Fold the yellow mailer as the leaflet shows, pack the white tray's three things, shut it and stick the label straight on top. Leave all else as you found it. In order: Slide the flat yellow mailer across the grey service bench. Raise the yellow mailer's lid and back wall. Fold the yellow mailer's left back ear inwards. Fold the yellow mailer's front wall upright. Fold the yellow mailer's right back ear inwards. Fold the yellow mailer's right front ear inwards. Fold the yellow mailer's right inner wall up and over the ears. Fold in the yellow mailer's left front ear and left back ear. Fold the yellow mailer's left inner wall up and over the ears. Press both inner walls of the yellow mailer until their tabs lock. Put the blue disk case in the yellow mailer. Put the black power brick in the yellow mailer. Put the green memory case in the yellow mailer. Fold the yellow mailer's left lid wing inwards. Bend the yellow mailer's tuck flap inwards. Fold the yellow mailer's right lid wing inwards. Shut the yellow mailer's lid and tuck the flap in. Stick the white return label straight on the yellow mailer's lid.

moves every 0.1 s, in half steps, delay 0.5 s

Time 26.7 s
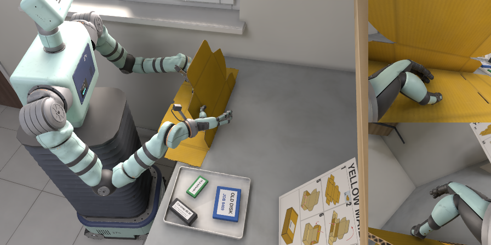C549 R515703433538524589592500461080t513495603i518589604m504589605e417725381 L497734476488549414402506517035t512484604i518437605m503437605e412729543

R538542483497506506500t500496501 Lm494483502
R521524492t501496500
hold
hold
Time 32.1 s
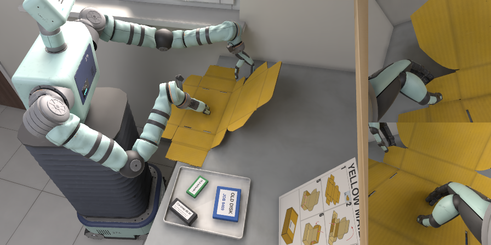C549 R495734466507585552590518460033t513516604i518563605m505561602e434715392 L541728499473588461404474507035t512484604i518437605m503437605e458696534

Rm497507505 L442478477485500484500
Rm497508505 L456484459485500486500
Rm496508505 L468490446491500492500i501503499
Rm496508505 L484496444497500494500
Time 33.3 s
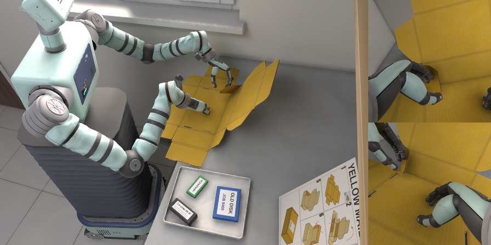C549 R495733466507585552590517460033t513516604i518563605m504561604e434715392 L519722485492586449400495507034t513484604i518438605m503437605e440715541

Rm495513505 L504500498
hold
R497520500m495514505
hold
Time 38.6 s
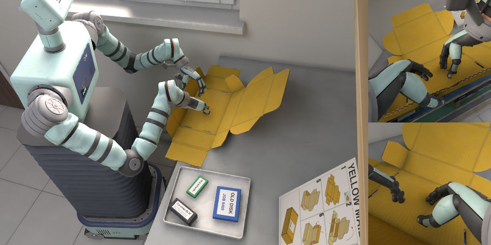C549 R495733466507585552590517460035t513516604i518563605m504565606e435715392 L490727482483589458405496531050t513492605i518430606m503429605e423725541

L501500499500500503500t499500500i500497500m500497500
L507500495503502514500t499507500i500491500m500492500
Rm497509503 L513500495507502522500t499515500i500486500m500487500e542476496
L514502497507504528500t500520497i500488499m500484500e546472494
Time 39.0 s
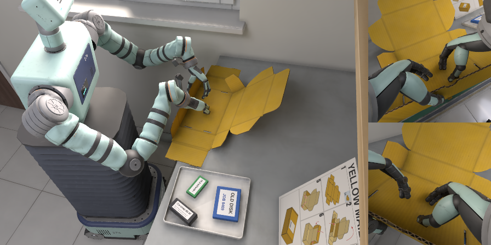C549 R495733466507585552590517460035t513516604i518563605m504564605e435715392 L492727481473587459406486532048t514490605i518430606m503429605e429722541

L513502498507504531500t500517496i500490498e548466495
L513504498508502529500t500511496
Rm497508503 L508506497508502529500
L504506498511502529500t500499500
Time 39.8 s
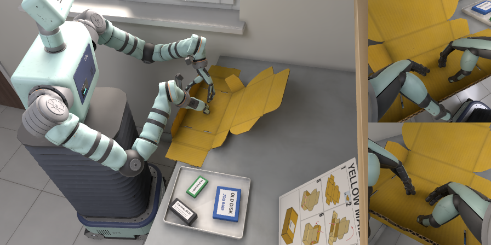C549 R495733466507585552590517460035t513516604i518563605m504564606e435715392 L495728480446577467417456533081t514518600i518411604m503410605e443713540

Rm497507502 Lt501491503
Lt500490503m496500501
Lt499489503m496500502
Lt498488503
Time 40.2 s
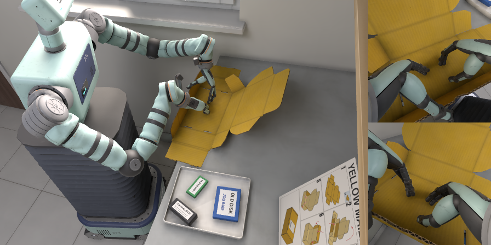C549 R495733466507585552590517460035t513516604i518563605m504564606e435715392 L495728480438573471422446531081t515514601i518411604m506410604e447708540

Lm495501502
Rm497506502 Lt498490502m495501501
Lt498491502
Lt498493501m495501500
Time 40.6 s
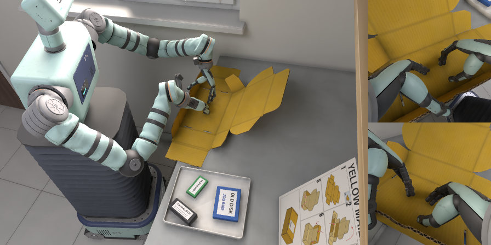C549 R495733466507585552590517460035t513516604i518563605m504564605e435715392 L495728480438572471422446531081t515511603i518411604m506410605e447708540

Rm497505503 Lt497494501m494501500
Lt497495500
Lt497497499
Lt497499499
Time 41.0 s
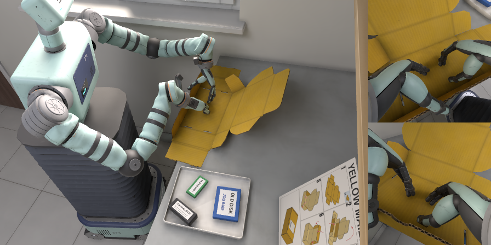C549 R495733466507585552590517460035t513516604i518563605m504564605e435715392 L495727480438572471422446532081t514509603i518411604m505410606e447708540

Lm496499500
Rm497505502 Lt498499500m496498500
hold
Lm496497500
Rm497504503
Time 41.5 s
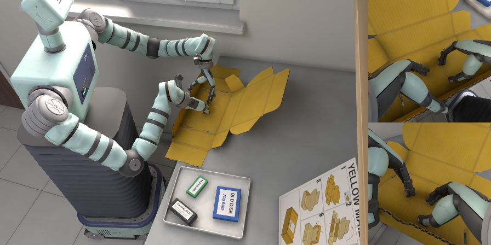C549 R495733466507585552590517460035t513516604i518563605m504564605e435715392 L495728480437572471422445532081t513506603i518411604m503412605e447708540

L496510502m496496500
Lm496496501
hold
Rm497504502 Lt499498500
Lm496495500
hold
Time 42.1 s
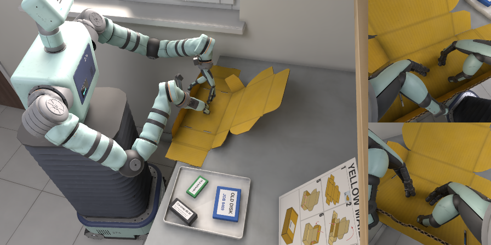C549 R495733466507585552590517460035t513516604i518563605m504564606e435715392 L495728480438573471422446531081t513507602i518411604m503412605e447708540

L496512502
L496516502m496494499
R498494496
R501468487504502504500m497503502
R512454457506508503500 Lm496493499
R524458421509514502500m502497498e498492455 L494514500m495492499
R529468404511518502500e492492441 Lm495491499
R530474403510518501500m502497498
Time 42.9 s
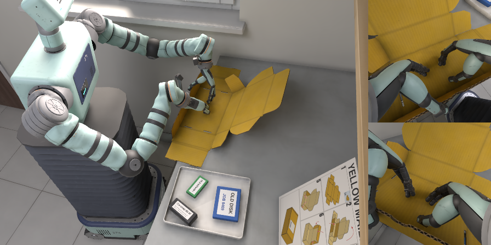C549 R495732466506585552590518460035t513516604i518563605m502565607e435715392 L495728480438573471422446531081t513507602i518411604m504412605e447708540

R530478403510516501500 Lm495490499
R532478404510516501500
R532482404509518502500
R535486404507516501500 Lm495489499
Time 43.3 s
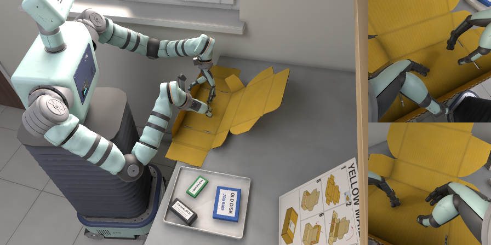C549 R499724451510582556585522453035t513516604i518563605m502564606e434714383 L495728480438573471422446531081t514507602i518411604m504413605e447708540

R538504418506512500500
R540528439506510500500 Lm494488499
R524542471
R501550499
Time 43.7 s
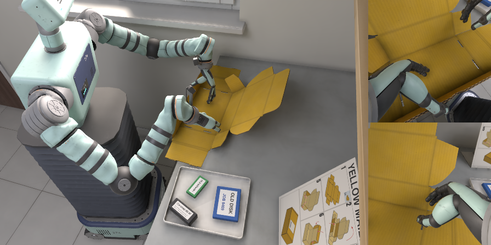C549 R506719430516578561579527444034t513516604i518563605m503563605e430712372 L495728480438573471422446531081t514507602i518411604m504413605e447708540

R480540519497500497500 Lm495487498
R462518533494500495500
R453492541493502490500 Lm495486497
R454468550490500485500
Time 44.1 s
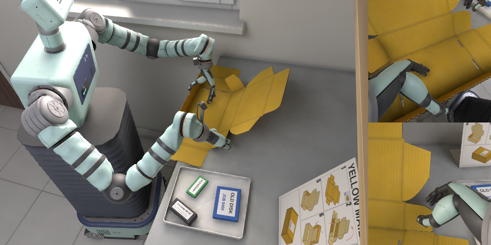C549 R514724417520575563575530440034t513516604i518563605m503563605e428712367 L495728480438573471422446531081t513507602i518411604m503413606e447708540

R464464559487500485500e505510527 Lm494485497
R480470569485500484500
R501478569488498486500 Lm494485496
R518488563493498490500i501498500 Lm495484496
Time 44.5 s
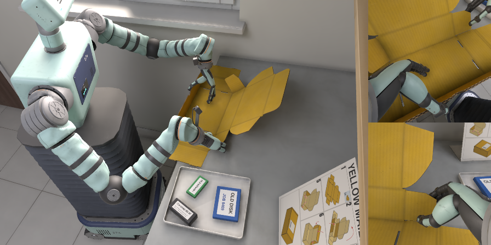C549 R507728422524576560575524439035t513516604i518563605m503563605e422717369 L495728480438573471421446531081t513507602i518411604m504413606e447708540

R517494543497500494500i501499500
Rt500506500i501495500m500499500
R488500481501500501500t499500500i500498500m501500500
R470500445506500505500e469508455 Lm495485497
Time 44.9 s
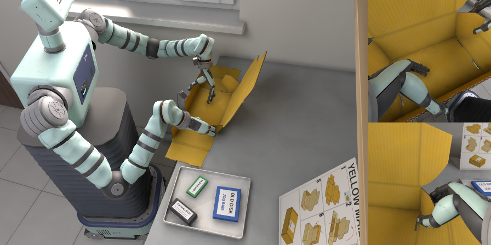C549 R502722435533579552577509437036t513515604i517566605m503563605e425719378 L495728480439573471421447531081t513507602i518411604m503412606e447708540

R447496440510506510500i501499500e452516455
R426490453513512507500t500499500e441526478
R413482476511516502500i501500500m499500500e435536505
R405478499510518501500i500501500e436542534
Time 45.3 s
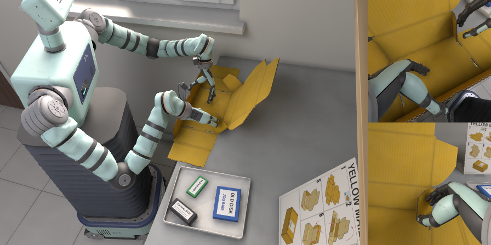C549 R503721439535578551577506437032t513518604i517563605m503563605e426719381 L495728480439573471421447531081t513507602i518411604m504411605e447708540

R409486513507516501500e439538542
R417498519503510500500i499500500e438534543
R441522514501504501500e437524524
R469546504e448508485
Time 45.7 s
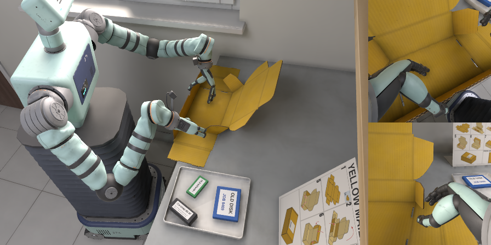C549 R488719429536575555572515432034t512516604i518563605m504563605e414725375 L495728480439573471421447531081t513507602i518411604m503411605e447708540

R507548493 Lm494485496
R543536486
R564520496500490503500e546480471
R571508511502480507500e564474481
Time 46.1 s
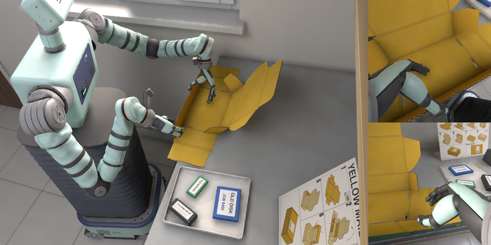C549 R471720432541573555566517427035t513516604i518563605m503563605e400732383 L495728480439573471421447531081t513507602i518411604m504410605e447708540

R563502526502474510500e568474492 Lt499499501
R549500535502470513500e564472496
R537500542502466513500e559474501 Lm495485497
R527498547502464513500t502500500e555474505 Lt500497500
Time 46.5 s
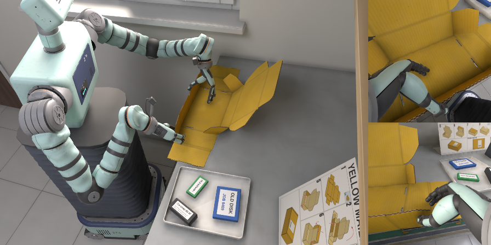C549 R477728431538573556568518429035t512515604i517563605m503563605e402729375 L495728480439574471421447531081t513507602i518411604m503410605e447708540

R518500555501464514500
R511498562501464514500
R500498562499474510500t503499501 Lm495484497
R488498557499486504500
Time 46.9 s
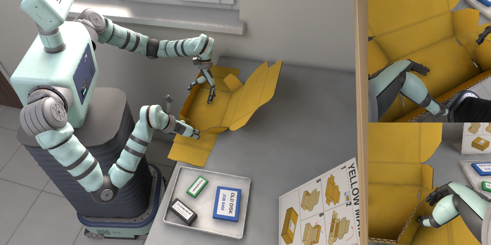C549 R488729438518575563580526446034t511516604i517563605m503563605e416723374 L495728480439573471421447531081t513509602i518411604m503411605e447708540

R486500539
R494498516
hold
Rt501495500 Lm494484496
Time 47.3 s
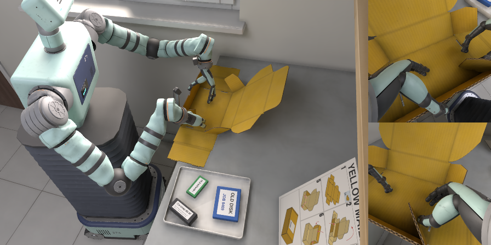C549 R489729451495576565588534468034t513516604i517563605m503563605e426719379 L495728480439573471421447531081t513507602i518411604m503411605e447708540

Rt501494500
Rt501493500
hold
R499500501t501492500 Lt500498501
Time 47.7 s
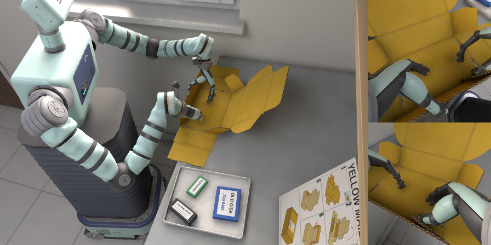C549 R488729456493576565589534470031t513519605i517563605m503563605e427719382 L495728480439574471421447531081t513508602i518411604m504410606e447709540

Rt501491500
hold
Rt501491500
Rt501491500 Lm494485495
hold
Rt501490500
hold
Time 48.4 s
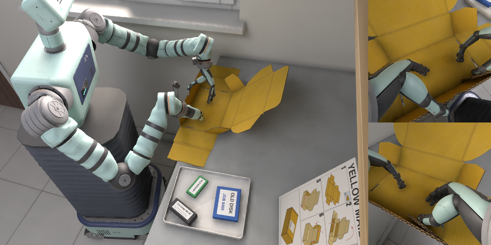C549 R488729456493576565589534470033t513517604i517563605m503563605e427719382 L495728480439574470421447531081t513510602i518411604m504410605e446709540

hold
Rt501490500 Lm494485497
Rt501489500
Lm494486497
hold
Rt500489501
Lm494486497
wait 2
Rt500489500
R499498499t500487500i500501500m500502500 Lm494486498
R499496477495500487500t501481499i500507500m500507500 L499514499t499496501
R501494452488500472500t500479498m500507500 L499512499
R493492431480502465500t499482497i500506500 L496512499
R483490419477502465500t498488498
R466490416476500475500t499495499 Lm494486496
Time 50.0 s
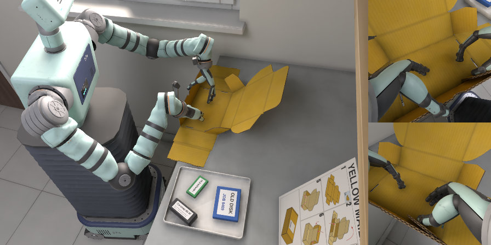C549 R488729456493576564589534470035t513516605i517563605m503563605e427719382 L495728480439574471421447531081t513510602i518411604m504410605e447709540

R450494418478502488500t499505501e451492435 Lt500497500
R449496431477510484500t499511501e447498451
R453494445473516473500t500511501e442508474
R456494459473520464500t500508501e440514485 Lm495487496
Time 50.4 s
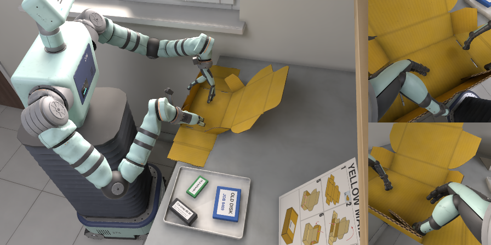C549 R487727442512583554594509467061t514496603i518570605m503570605e420720371 L495727480439573471421447531081t513509603i518411604m503410606e447708540

R458498466476520461500e443512488
R459504470476520461500e446508485 Lm495487496
R461512472476520461500e450504486
R462524473476518461500e451502488 Lt500499500
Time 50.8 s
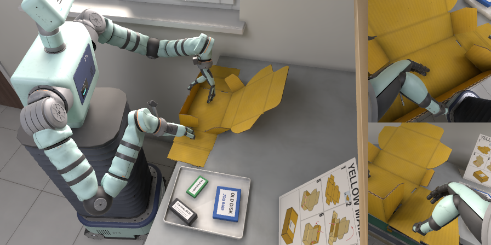C549 R477726426528589537591488461054t513504604i518571605m503570605e408720360 L495727480439573471421446531081t513507603i518411604m503410606e447708540

R464536477479516461500e457504493
R477546487483512468500e469506501 Lt501499500
R494550495489508479500e483508509
R515536492e503502506 Lm496488497
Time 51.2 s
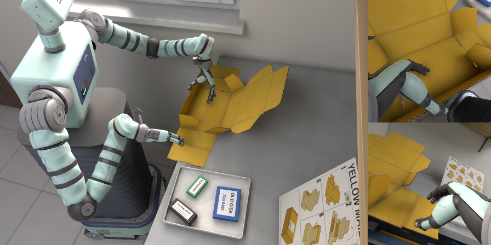C549 R469727419557581515576454454050t513508605i518571605m503570605e396722357 L495727480438573471422446531081t513507603i518411604m503410605e447708540

R533516487499502499500e518496498
R539504484e524492495
R538496486
R524488492
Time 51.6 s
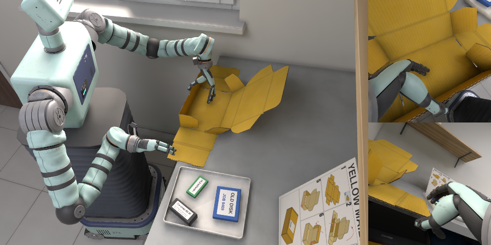C549 R464737415575566499558433454050t513508605i518571605m503570605e389723357 L495727480438573471422446531081t513507602i518411604m503410605e447708540

R510480495
R503464497504502498500
R500446497508504497500
R503430503510502495500e511498500
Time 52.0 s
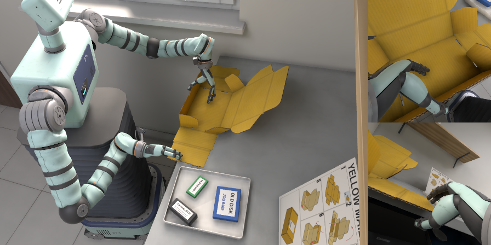C549 R472739412576565498557432454050t513508605i518571605m503570605e393721356 L495728480438573471422446531081t513507602i518411604m503410605e447708540

R509420511508498494500e524498503
R515420522510494493500e530500509
R521422533514488491500e537498513 Lm496488498
R527430544515480492500t500501499e548492509
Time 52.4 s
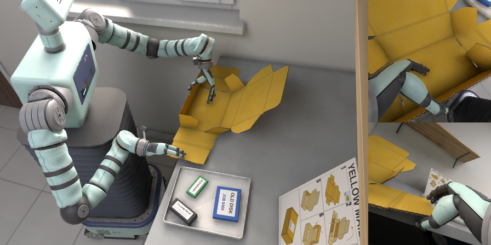C549 R473731411576565499556433451050t513508605i518571605m503570605e393721356 L495728480438573471422446531081t514507602i518411604m503410605e447708540

R532438554515474495500e557484506
R538450562517472499500e560484512
R539460566517472502500t501501500e562484519 Lt500499501
R538472562516476506500t502501500e556488522
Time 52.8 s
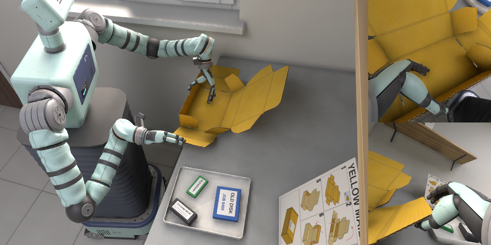C549 R476714416579560508555434448050t512507605i518571605m503570605e400721358 L495728480438573471422446531081t514507602i518411604m503410605e447708540

R533480553514480508500t502501501e543490524
R520488532509488505500t503501501e525492515
R506494511e509496505
Re501498499 Lt500497500
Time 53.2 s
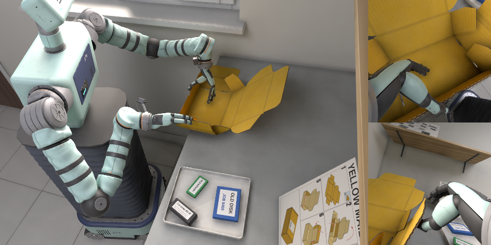C549 R484703430576557531564440453050t511508604i518571605m503570605e413718361 L495727480438573471422446531081t513507602i518411604m503410605e447708540

hold
hold
Lt499499500m495489498
hold
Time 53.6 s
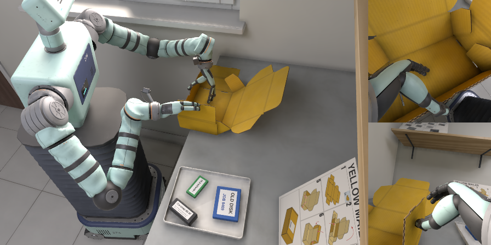C549 R488700438570558542571446455049t512508605i518571605m503570605e419716364 L495727480438573471422446531081t513508603i518411604m504410605e447708540

Rt501500500
hold
hold
Rt501499500
hold
hold
hold
hold
Rt500499500
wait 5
Rt500498499 Lm496489498
hold
Lt500499501
Rt500499500
hold
R501500499504502501500t500496501i500503500m500503500 Lt500497500
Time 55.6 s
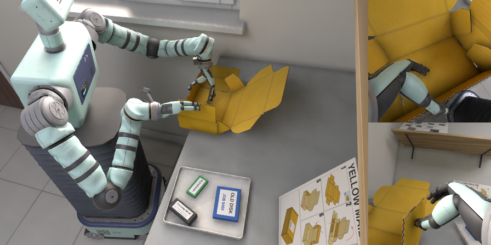C549 R488700437570558542571446455049t513508605i518571605m503570605e419716364 L495727480438573471422446531081t513507602i518411604m503410605e447708540

R508502491519504509500t500490500i500508500m500509500
R515506484533506517500t501483499i500513500m500514500
R516510480540506521500t501480496i500513499m501516500e482512502
R515514478542508522500t502482495e483510501
R515516478541508524500t501488495i500505499
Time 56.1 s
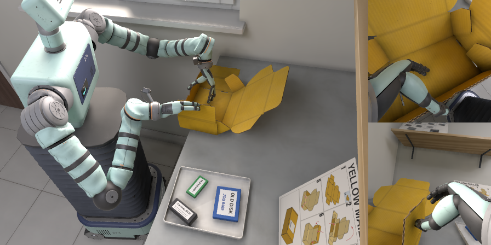C549 R488701437570557542571446455050t513507604i518571605m503570605e419716364 L495727480438573471422446531081t513509603i518411604m503410605e447708540

R513518482541508524500m500502500
R511522485541508524500t503499499
R511524488541506524500t504504502e483512509
R514524491539506525500t503507504e490508507
